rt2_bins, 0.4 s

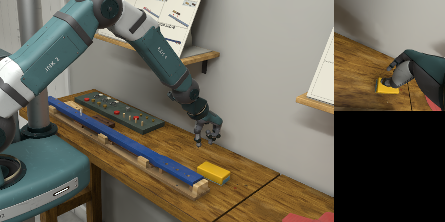R 115 637 972, -13 4 -99, 30 96 0, 15, tips 15 25 125, 16 68 126, 6 44 74. Base. Camera 802 -248 1547, -64 66 -39, 70 71 5

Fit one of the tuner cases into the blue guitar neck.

0 128 128 128 128 128 128 215 128 128 128 128 128 128 128 128 128 49 128 128
